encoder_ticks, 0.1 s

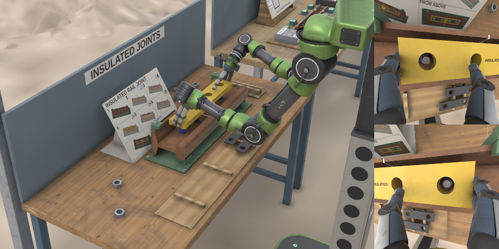R joints 18 27 76 58 -100 75, 677 -267 175, 33 24 -91, 7 -97 -23, 126, tips 0 -75 145, 12 74 147, -12 74 147. L joints -4 23 82 53 -83 88, 679 62 175, 34 -24 -91, -8 -97 23, 126, tips 0 75 145, 12 -74 146, -12 -74 146. Torso joints 703. Base. Camera -364 1812 1415, 43 -73 -54, -86 -51 0
2250,2361,2910,2702,913,2906,126,0,-75,145,12,74,147,-12,74,147,2004,2315,2978,2651,1098,3050,126,0,75,145,12,-74,146,-12,-74,146,703,0,0,2048

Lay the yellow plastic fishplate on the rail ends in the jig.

2241,2355,2892,2710,925,2884,117,0,-75,145,12,40,153,-12,34,153,1993,2311,2960,2664,1116,3029,117,0,75,145,12,-40,153,-12,-34,153,704,0,0,2048
